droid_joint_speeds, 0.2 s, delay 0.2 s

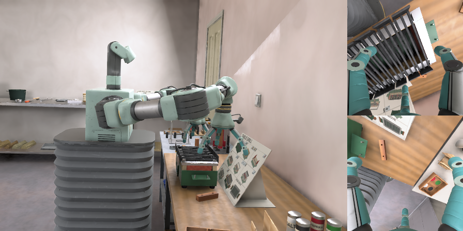R joints 103 45 -88 107 -119 120 -64, 467 -219 250, 0 1 -100, -5 -100 -1, 142, tips 0 -97 137, 84 49 137, -84 48 137. L joints 98 51 -90 116 -129 124 114, 437 276 195, -1 13 -99, -6 99 13, 136, tips 0 76 147, 65 -37 147, -66 -38 146. Torso joints 355. Base. Camera 205 -1334 517, 7 99 -12, 100 -6 4

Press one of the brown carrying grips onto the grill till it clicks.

[0.00, 0.00, 0.00, 0.00, 0.00, 0.00, 0.00, 0.00, 0.000, 0.000, 0.000, 0.000, 0.000, 0.000, 0.000, 0.000, 0.000, -0.06, -0.06, -0.01, -1.02, -0.09, -0.07, 0.02, 0.27, 0.000, -0.040, 0.004, -0.037, 0.021, 0.000, 0.034, 0.023, 0.002, 0.000, 0.000, 0.000, 0.00]
